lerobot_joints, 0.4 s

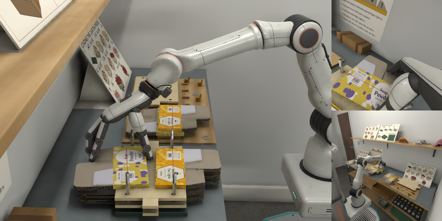R joints -14 21 84 -2 40 -3, 750 226 82, 2 21 -98, 99 10 4, 136, tips 22 -16 175, 29 147 177, 5 148 178, -18 148 173, -40 141 149. Torso joints 273. Base. Camera 622 1372 759, 0 -91 -42, -100 0 1
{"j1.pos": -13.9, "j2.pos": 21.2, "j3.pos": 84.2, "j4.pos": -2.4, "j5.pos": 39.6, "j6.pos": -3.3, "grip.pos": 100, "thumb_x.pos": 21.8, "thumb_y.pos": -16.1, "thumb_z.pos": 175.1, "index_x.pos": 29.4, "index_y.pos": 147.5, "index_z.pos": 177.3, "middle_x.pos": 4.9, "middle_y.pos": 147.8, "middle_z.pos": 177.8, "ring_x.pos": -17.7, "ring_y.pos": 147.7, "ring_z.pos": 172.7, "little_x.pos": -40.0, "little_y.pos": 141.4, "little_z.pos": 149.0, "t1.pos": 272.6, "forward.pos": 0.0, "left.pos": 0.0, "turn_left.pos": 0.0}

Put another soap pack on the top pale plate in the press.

{"j1.pos": -13.9, "j2.pos": 21.4, "j3.pos": 84.0, "j4.pos": -2.5, "j5.pos": 39.1, "j6.pos": -3.1, "grip.pos": 100, "thumb_x.pos": 21.7, "thumb_y.pos": -18.4, "thumb_z.pos": 174.7, "index_x.pos": 29.4, "index_y.pos": 150.9, "index_z.pos": 175.8, "middle_x.pos": 4.9, "middle_y.pos": 151.0, "middle_z.pos": 176.8, "ring_x.pos": -17.7, "ring_y.pos": 151.5, "ring_z.pos": 172.1, "little_x.pos": -40.0, "little_y.pos": 143.4, "little_z.pos": 148.0, "t1.pos": 272.6, "forward.pos": -0.2, "left.pos": -0.1, "turn_left.pos": 0.0}
